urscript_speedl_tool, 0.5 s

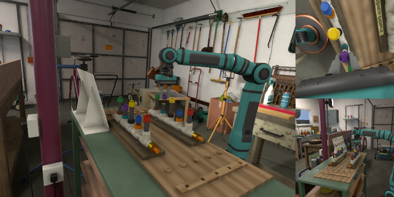R 105 199 958, 0 100 0, -93 0 -37, 28. Camera 376, 1 22 98, 100 -6 0

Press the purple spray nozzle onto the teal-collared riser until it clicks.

speedl(in_tool([-0.001, -0.001, 0.044, 0.00, 0.00, 0.00]), a=5)
rq_move(255)
